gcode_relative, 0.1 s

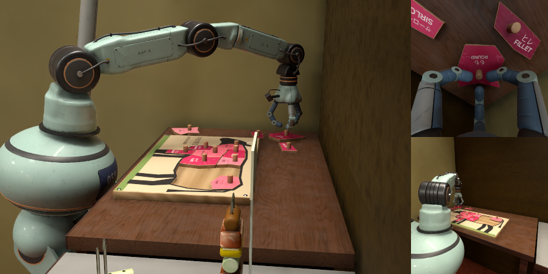R 558 407 37, -1 1 -100, -26 97 1, 27, tips 0 -22 133, 19 10 133, -19 11 133. Base. Camera 524 -1312 424, -14 96 -24, 99 14 0

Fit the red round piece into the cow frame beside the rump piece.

G91 G1 X0.0 Y0.0 Z0.0 A0.0 B0.0 C0.0 S26.9
